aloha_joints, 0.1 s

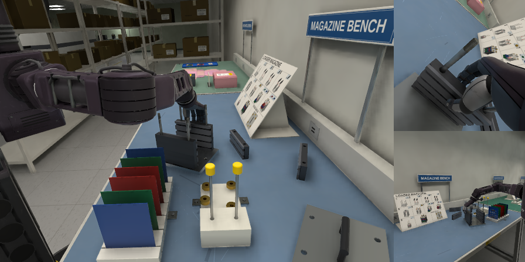R joints 102 82 -111 119 -105 47 -159, 449 -284 96, 0 0 -100, 93 38 0, 30, tips 13 18 105, 17 61 106, 4 60 105, -11 60 102, -24 62 92. Torso joints 617. Base. Camera -34 -817 415, 62 66 -43, 71 -71 -6
[1.787, 1.424, -1.932, 2.077, -1.831, 0.816, -2.782, 0.37, 0.013, 0.018, 0.105, 0.017, 0.061, 0.106, 0.004, 0.060, 0.105, -0.011, 0.060, 0.102, -0.024, 0.062, 0.092, 0.617, 0.000, 0.000, 0.000]

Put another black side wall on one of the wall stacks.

[1.824, 1.429, -1.897, 2.082, -1.780, 0.874, -2.803, 0.37, 0.013, 0.019, 0.105, 0.017, 0.061, 0.106, 0.004, 0.060, 0.105, -0.011, 0.060, 0.102, -0.023, 0.062, 0.092, 0.617, 0.000, 0.000, 0.000]
